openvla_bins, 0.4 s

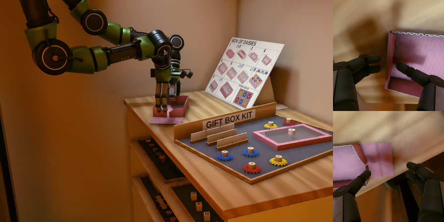R -8 -24 1288, 3 96 28, -16 28 -95, 79, tips 0 -48 145, 12 47 146, -12 47 146. L 37 -53 1553, 7 87 48, -16 49 -86, 29, tips 0 24 129, 12 -22 130, -12 -22 131. Base. Camera 413, -3 -96 -28

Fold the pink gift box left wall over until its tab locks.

128 128 128 128 128 128 160 128 128 128 128 128 128 128 128 128 126 103 115 119 92 121 58 128 128 128 128 128 128 128 128 128 128 128 128
